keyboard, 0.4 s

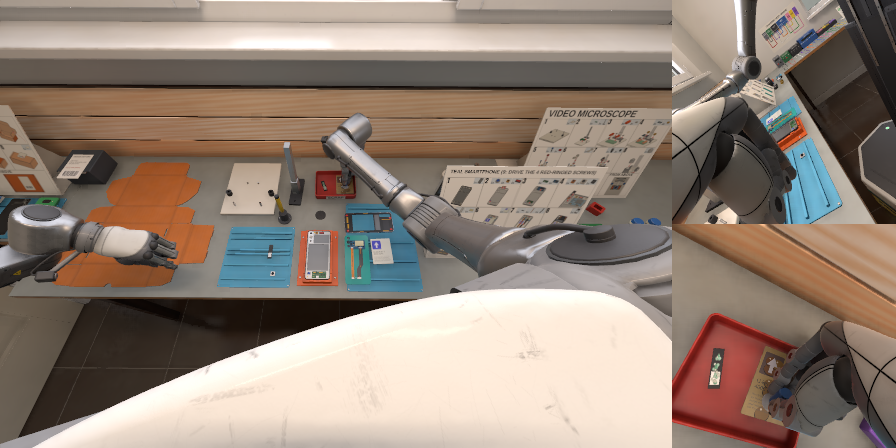R 35 705 585, -11 89 -43, 17 45 88, 3, tips 17 40 133, 26 59 135, 6 61 135, -10 36 72. L -406 582 216, 31 95 0, -95 31 0, 0, tips 23 -48 87, 19 -52 134, 6 -47 80, -11 -44 71. Base. Head -18 60. Camera 744, 0 87 50, 100 0 0

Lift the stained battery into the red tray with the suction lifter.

R> a2 r13 s11 i11 l2 x3 thumb 0 -2 0 index 1 -1 0 middle 0 -1 -1
